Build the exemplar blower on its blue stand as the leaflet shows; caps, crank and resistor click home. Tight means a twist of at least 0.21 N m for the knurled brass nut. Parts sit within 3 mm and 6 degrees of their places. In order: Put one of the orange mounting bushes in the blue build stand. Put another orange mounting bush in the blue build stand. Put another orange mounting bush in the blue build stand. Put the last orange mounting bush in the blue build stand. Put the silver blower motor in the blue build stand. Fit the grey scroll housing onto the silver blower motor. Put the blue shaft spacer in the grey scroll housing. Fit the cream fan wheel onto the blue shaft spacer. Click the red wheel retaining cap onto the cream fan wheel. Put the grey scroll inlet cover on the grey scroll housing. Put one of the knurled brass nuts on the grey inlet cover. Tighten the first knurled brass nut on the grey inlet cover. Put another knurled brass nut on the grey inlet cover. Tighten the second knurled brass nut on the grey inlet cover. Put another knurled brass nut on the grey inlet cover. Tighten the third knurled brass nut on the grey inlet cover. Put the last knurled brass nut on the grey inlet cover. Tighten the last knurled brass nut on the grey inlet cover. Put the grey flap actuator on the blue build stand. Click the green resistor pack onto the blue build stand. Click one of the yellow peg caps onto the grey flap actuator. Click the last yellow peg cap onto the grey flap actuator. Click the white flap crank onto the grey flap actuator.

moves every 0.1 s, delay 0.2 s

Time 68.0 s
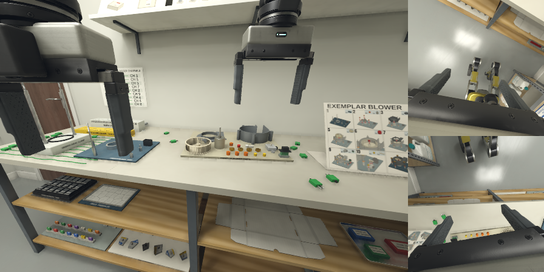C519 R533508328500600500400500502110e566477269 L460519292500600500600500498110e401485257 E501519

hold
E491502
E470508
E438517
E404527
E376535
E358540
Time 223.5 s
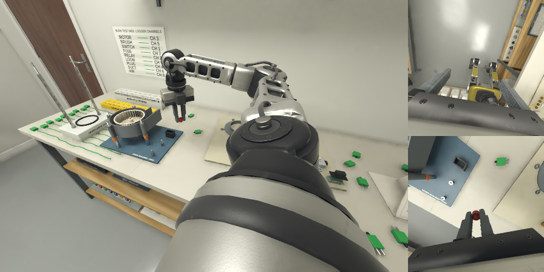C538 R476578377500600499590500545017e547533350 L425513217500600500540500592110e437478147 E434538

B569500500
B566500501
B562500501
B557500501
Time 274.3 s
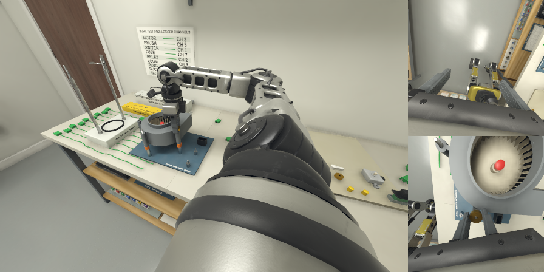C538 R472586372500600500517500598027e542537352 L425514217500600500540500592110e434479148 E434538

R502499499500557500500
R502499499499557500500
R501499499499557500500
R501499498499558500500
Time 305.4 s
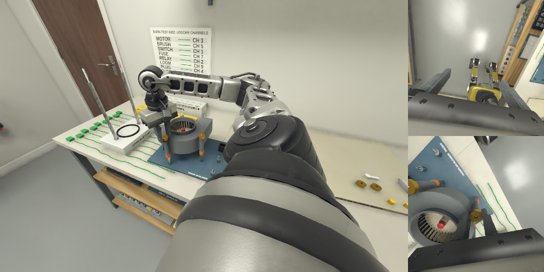C538 R464585356500600500430500428026e535540353 L425514217500600500540500592110e434479148 E434538

hold
R500503500500511500500
R500503500500525500500
R500503500500540500500
R500503500500551500500
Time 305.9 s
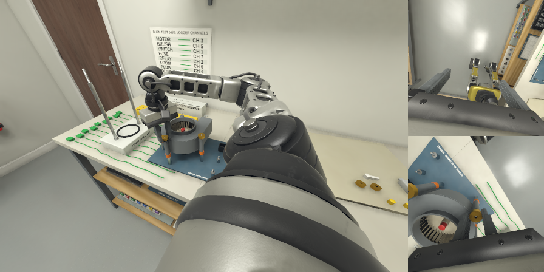C538 R464585356500600500423500436026e535540354 L425514217500600500540500592110e434479149 E434538

R500503500500556500500
R500503500500558500500
R500503500500558500500
R500502500500558500500
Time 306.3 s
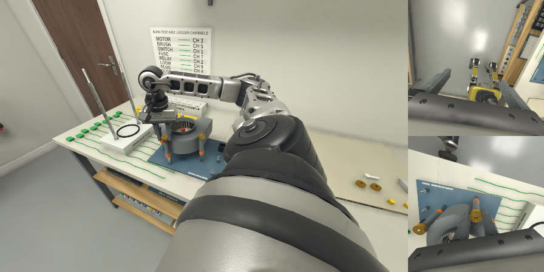C538 R464585356500600500400500504026e535540354 L425514217500600500540500592110e434479149 E434538

R500502500500558500500
R500502500500558500500
R500502500500558500500
R500502500500558500500
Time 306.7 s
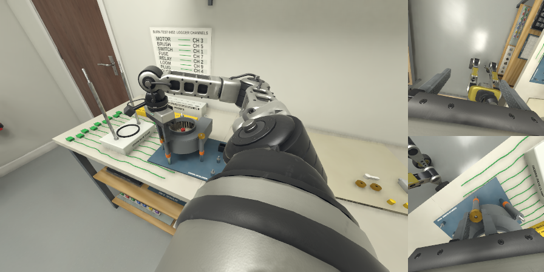C538 R464585356500600500428500570026e535540353 L425514217500600500540500592110e434479149 E434538

R500502500500558500500
R500502500500558500500
R500502500500558500500
R500502500500558500500
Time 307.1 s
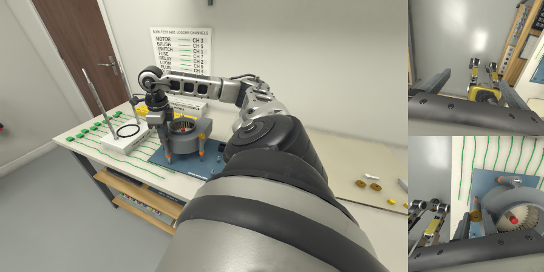C538 R464585356500600500504500600026e535541353 L425514217500600500540500592110e434479149 E434538

R500502500500558500500
R500502500500558500500
R500502500500559500500e501498500
R500502500500559500500
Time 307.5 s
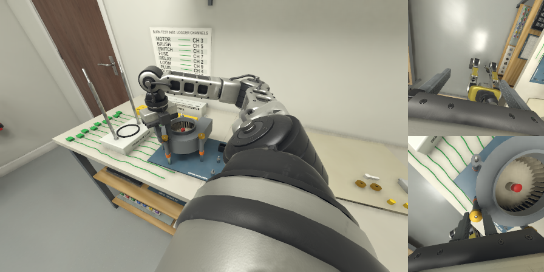C538 R464585356500600500583500556026e535541353 L425514217500600500540500592110e434479149 E434538

R500502500500558500500
R500502500500558500500
R500502500500558500500
R500502500500558500500
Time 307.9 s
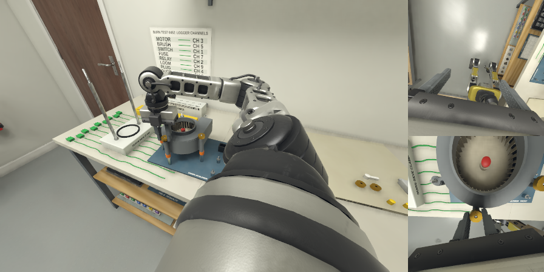C538 R464586356500600500597500475026e535541353 L425514217500600500540500592110e434479149 E434538

R500502500500558500500
R500502500500554500500
R500502500500535500500
hold
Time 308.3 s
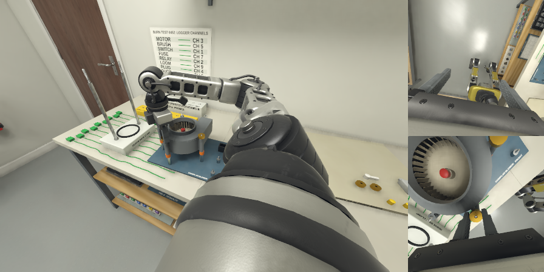C538 R464586356500600500547500412026e535541353 L425514217500600500540500592110e433479149 E434538

R500502500500503500500
hold
hold
R500502500500481500510
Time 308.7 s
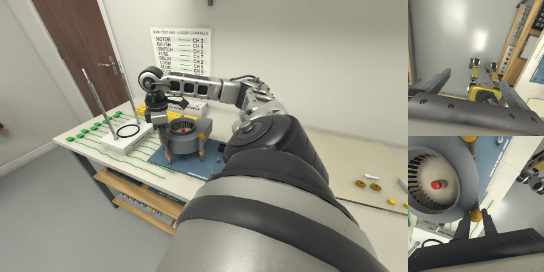C538 R464586356500600500527500404026e535541353 L425514217500600500540500592110e433479149 E434538

R500502500500462500509
R500501500500451500500
R500499500500446500500
R500499500500443500500
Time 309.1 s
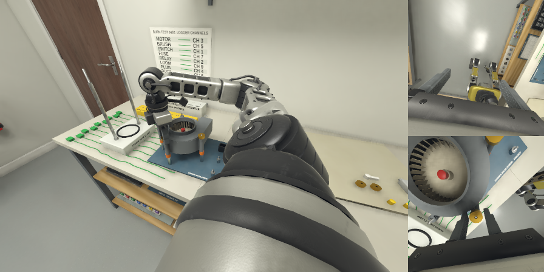C538 R464586356500600500552500414035e535541353 L425514217500600500540500592110e434479148 E434538

R500500500500442500500
R500500500500443500500
R500500500500443500500
R500500500500443500500
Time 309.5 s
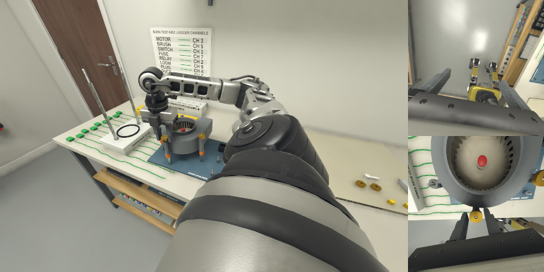C538 R464586356500600500598500478035e535542353 L425514217500600500540500592110e434479148 E434538

R500500500500442500500e501495501
R500500500500442500500
R500499500500443501500
R500500500500443500500
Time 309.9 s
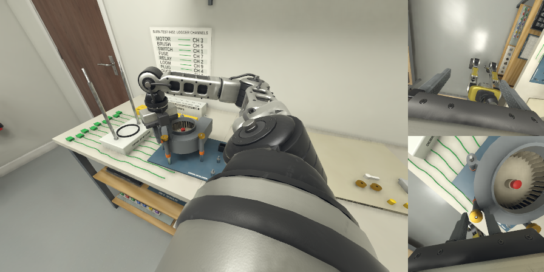C538 R464586356500600500581500558035e535540353 L425514217500600500540500592110e434479148 E434538

R500501500500443500500
R500501500500442500500
R500500500500442500500
R500500500500443500500
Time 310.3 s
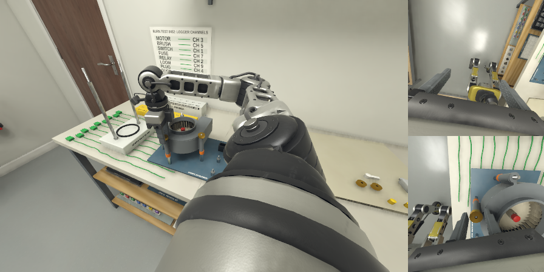C538 R464585356500600500501500600035e535540353 L425513217500600500540500592110e434478149 E434538

R500500500500443500500
R500500500500443500500
R500500500500443500500
R500500500500442500500
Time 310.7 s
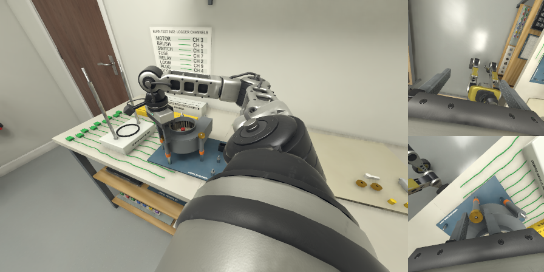C538 R464585356500600500426500568035e535540353 L425513217500600500540500592110e434478149 E434538

R499500500500442500500
R500500500500443500500
R500500500500443500500
R500500500500443500500
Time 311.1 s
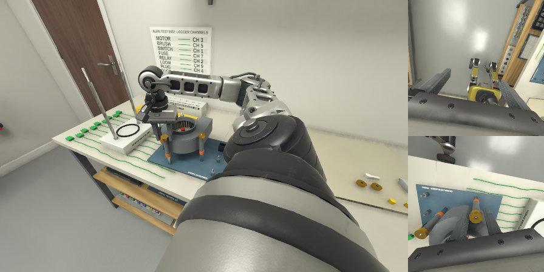C538 R463585356500600500400500490035e535540353 L425513217500600500540500592110e434478149 E434538

R500500500500442500500
R500500500500442500500
R500500500500447500500
R500500500500466500500
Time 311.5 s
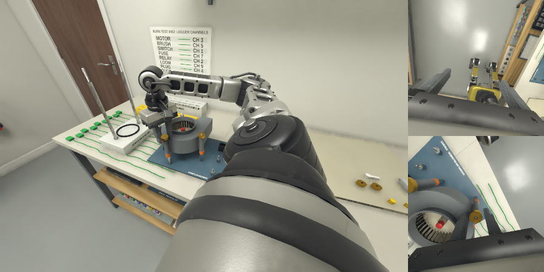C538 R464585356500600500432500426035e535540353 L425513217500600500540500592110e434478149 E434538

hold
hold
hold
R500500500500518500465
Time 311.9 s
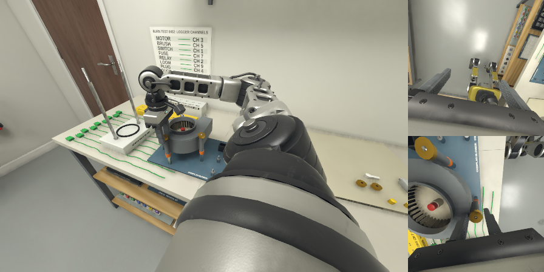C538 R464585356500600500477500403035e535540353 L425513217500600500540500592110e434478149 E434538

R500500500500538500500
R500500500500550500500
R500500500500554499500
R500500500500557499500e500498500
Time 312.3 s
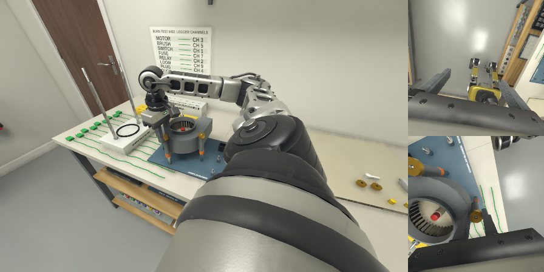C538 R464585356500600500453500412027e535540353 L425513217500600500540500592110e434478149 E434538

R500500500500558500500
R500500500500558500500
R500500500500557500500
R500500500500557500500
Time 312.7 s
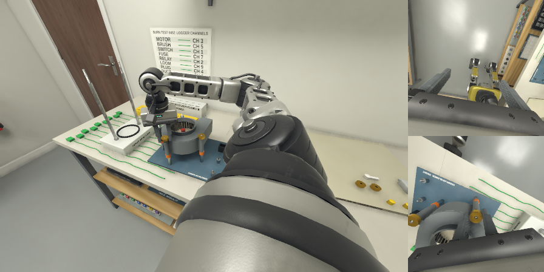C538 R464586356500600500401500484027e535540353 L425515217500600500540500592110e433479148 E434538

R500500500500557500500
R500500500500558500500
R500500500500558500500
R500500500500557500500
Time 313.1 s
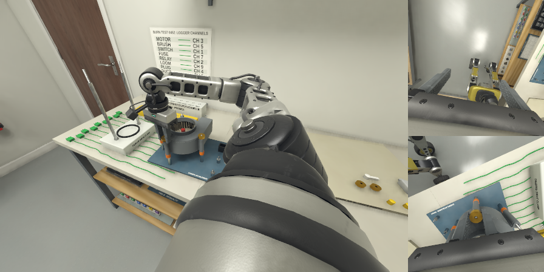C538 R464586356500600500422500562027e535541353 L425514217500600500540500592110e433479148 E434538

R500500500500557500500
R500500500500558500500
R500500500500558500500
R500500500500557500500
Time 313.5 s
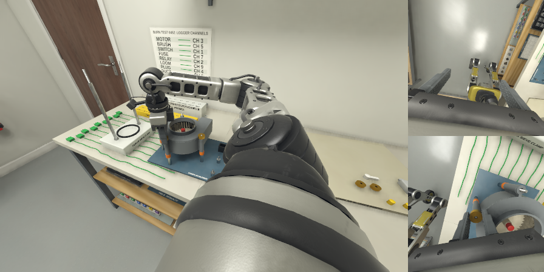C538 R464586356500600500494500600027e535541353 L425514217500600500540500592110e433479148 E434538

R500500500500557500500
R500500500500558500500
R500499500500558500500
R500499500500557500500
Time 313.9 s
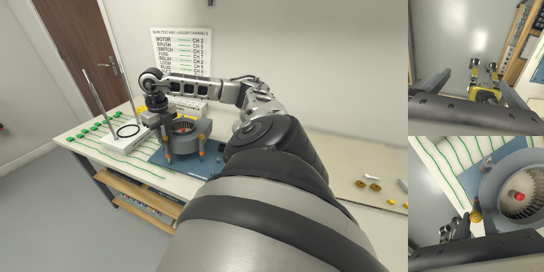C538 R464586356500600500562500578027e535541353 L425514217500600500540500592110e433479148 E434538

R500499500500557500500e500496501
R500499500500558500500
R500499500500558500500
R500499500500557500500
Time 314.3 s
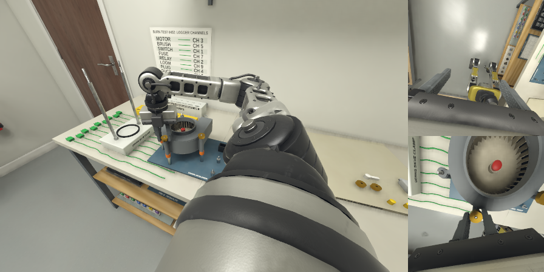C538 R464586356500600500600500506027e535541353 L425514217500600500540500592110e434479148 E434538

R500499500500557500500
R500499500500558500500
R500499500500554500500
R500499500500534500500
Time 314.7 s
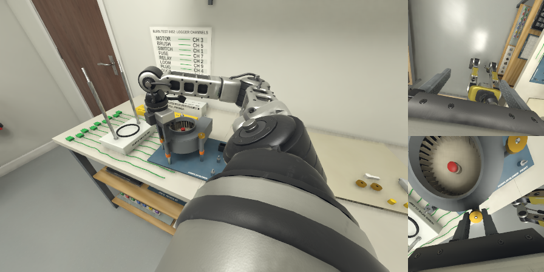C538 R464586356500600500564500423027e535540353 L425514217500600500540500592110e434478149 E434538

R500499500500513500500
hold
hold
hold
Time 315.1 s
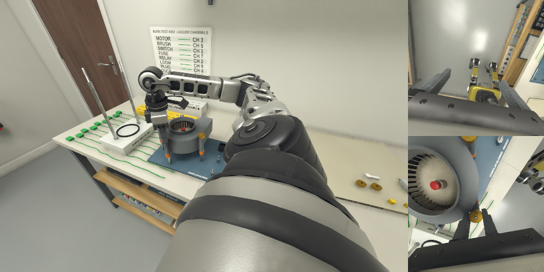C538 R464586356500600500527500404027e535540353 L425514217500600500540500592110e434479149 E434538

hold
hold
R500498499
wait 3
R500498499500481500510
R500498499500462500508
R500498500500450500500
R501500500500446500500
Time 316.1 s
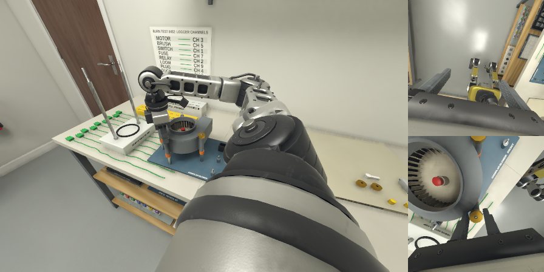C538 R464586356500600500537500407032e535540353 L425514217500600500540500592110e434479148 E434538

R501501500500443500500
R500501500500443500500
R500500500500443500500
R500500500500442500500
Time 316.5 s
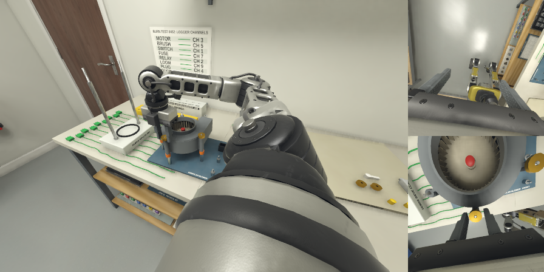C538 R464585356500600500595500468035e535540353 L425514217500600500540500592110e434479149 E434538

R500500500500442500500
R500500500500443500500
R500500500500443500500
R500500500500443500500
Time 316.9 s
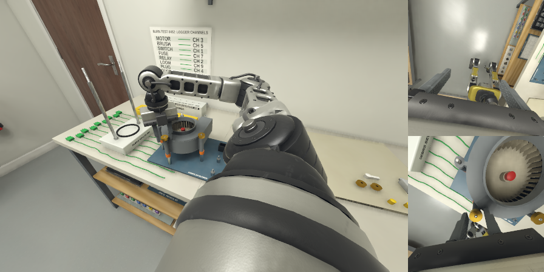C538 R464585356500600500587500549035e535540353 L425514217500600500540500592110e434479149 E434538

R500500500500442500500
R500500500500442500500
R500500500500443500500
R500500500500443500500
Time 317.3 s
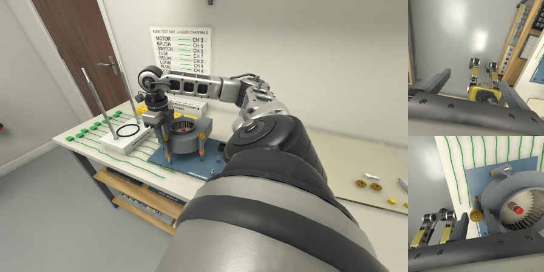C538 R464585356500600500521500598035e535540353 L425514217500600500540500592110e434479149 E434538

R500500500500443500500
R500500500500443500500
R500500500500442500500
R500500500500442500500e501497500
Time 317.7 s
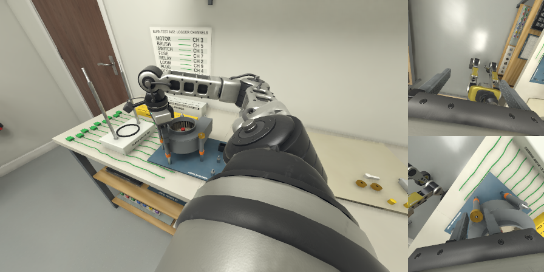C538 R464585356500600500451500587035e535541353 L425514217500600500540500592110e434479149 E434538

R500500500499443500500
R500500500499443500500
R500500500500443500500
R500500500500442500500
